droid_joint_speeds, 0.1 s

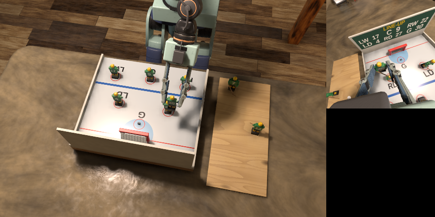R joints 59 32 87 129 -89 44 90, 539 70 184, 64 -5 -77, -7 -100 0, 40. Torso joints 407. Camera 970 152 992, -43 -12 -90, -21 98 -3

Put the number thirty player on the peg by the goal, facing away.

[0.53, 0.23, -0.06, -0.16, 0.06, -0.30, -0.77, 0.99, 0.000]
